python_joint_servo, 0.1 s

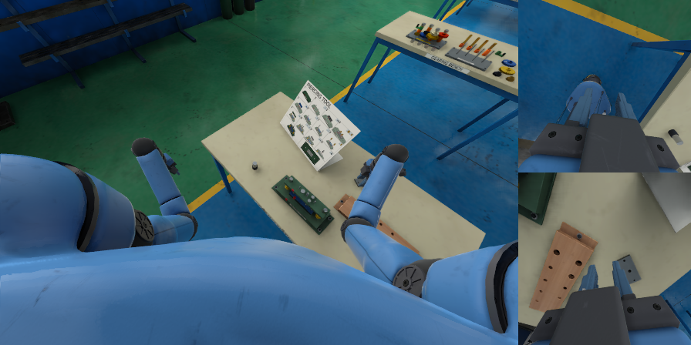R joints 24 21 85 0 -106 -118, 518 -413 136, 0 0 -100, 100 6 0, 30. L joints 40 10 102 0 -112 19, 394 478 144, 0 0 -100, 85 -52 0, 44. Torso joints 828. Base. Camera 96 10 875, 46 8 -88, 16 -99 0
right.servo_j([0.423, 0.363, 1.492, -0.001, -1.850, -2.056])
right.gripper.move(0.030)
left.servo_j([0.698, 0.178, 1.780, 0.001, -1.959, 0.327])
left.gripper.move(0.044)
torso.move(0.828)
base.move(0.000, 0.000, 0.000)

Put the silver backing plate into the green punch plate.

right.servo_j([0.425, 0.363, 1.494, 0.000, -1.851, -2.057])
left.servo_j([0.698, 0.177, 1.784, 0.001, -1.960, 0.327])
base.move(0.028, 0.007, -0.016)
